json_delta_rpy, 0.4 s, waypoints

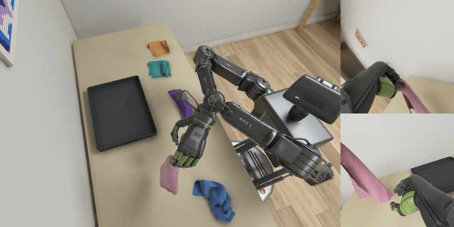R 501 -75 990, 39 69 -61, 89 -46 5, 26, tips 15 26 125, 21 67 126, 4 67 125, -13 68 122, -27 70 109. L 578 48 1182, 46 15 -88, -55 -72 -41, 0, tips 15 -43 122, 21 -56 125, 4 -54 124, -12 -51 121, -28 -53 110. Base. Camera 669 256 1835, -17 -49 -85, -95 32 0

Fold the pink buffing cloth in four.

{"right": {"position": {"x": -0.4, "y": 0.0, "z": 0.1}, "thumb": {"thumb_x": -0.1, "thumb_y": 0.1, "thumb_z": 0.0}, "index": {"index_x": 0.0, "index_y": 0.5, "index_z": 0.0}, "middle": {"middle_x": 0.0, "middle_y": -0.1, "middle_z": 0.0}, "ring": {"ring_x": 0.0, "ring_y": 0.4, "ring_z": 0.0}, "little": {"little_x": 0.0, "little_y": 0.2, "little_z": 0.0}}, "left": {"position": {"x": -0.3, "y": -0.1, "z": 0.2}, "thumb": {"thumb_x": 2.6, "thumb_y": -9.8, "thumb_z": -3.9}, "index": {"index_x": -0.6, "index_y": 8.5, "index_z": -3.1}, "middle": {"middle_x": 0.1, "middle_y": 1.6, "middle_z": -0.6}, "ring": {"ring_x": 0.0, "ring_y": -0.4, "ring_z": 0.0}}, "base": {"forward": 0.0, "left": -0.2, "turn_left": 0.0}}
